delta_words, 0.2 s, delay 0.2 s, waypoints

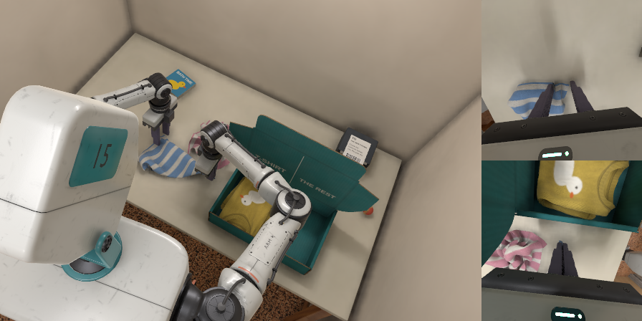R 23 1136 546, 0 100 0, -49 0 -87, 2. L -158 1163 703, -4 100 -7, 49 9 87, 44. Base. Camera 1179, 9 88 47, 99 -11 0

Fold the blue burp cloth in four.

R near 1 tipaway 0 close 1 L right 4 up 38 away 4 tipaway 4 tipright 2 B500500500
